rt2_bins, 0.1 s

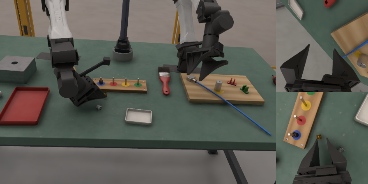R 364 -34 27, -31 43 -85, 81 59 0, 28. L 301 306 110, 69 -10 -72, -44 73 -52, 75. Camera 1151 122 576, -83 -2 -56, -7 99 7

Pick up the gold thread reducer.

0 128 128 128 128 128 128 160 128 128 128 128 128 128 0
